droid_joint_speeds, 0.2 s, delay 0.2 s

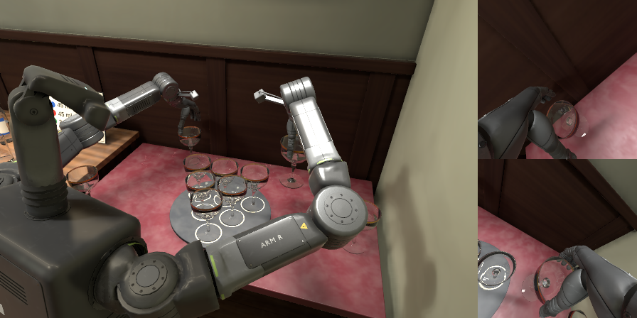R joints 111 43 -72 81 72 -84 33, 641 -248 285, 1 0 -100, 100 7 1, 90, tips 15 -10 123, 21 95 125, 4 95 125, -13 91 122, -27 88 109. L joints 100 24 -70 50 59 -73 30, 751 228 183, -1 0 -100, -100 -9 1, 96, tips 15 19 119, 21 -113 120, 4 -113 122, -13 -114 118, -28 -111 97. Torso joints 170. Base. Camera -135 -477 742, 74 40 -54, 48 -88 1

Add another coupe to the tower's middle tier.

[0.09, -0.18, 0.04, 0.51, 0.04, -0.24, 0.56, 0.21, 0.000, 0.000, 0.000, 0.000, 0.000, 0.000, 0.000, 0.000, 0.000, 0.000, 0.000, 0.000, 0.000, 0.000, 0.000, 0.00, -0.04, -0.01, -0.09, -0.03, 0.03, 0.03, 0.00, 0.000, 0.000, 0.000, 0.000, 0.000, 0.000, 0.000, 0.000, 0.000, 0.000, 0.000, 0.000, 0.000, 0.000, 0.000, 0.000, 0.000, 0.000, 0.00]
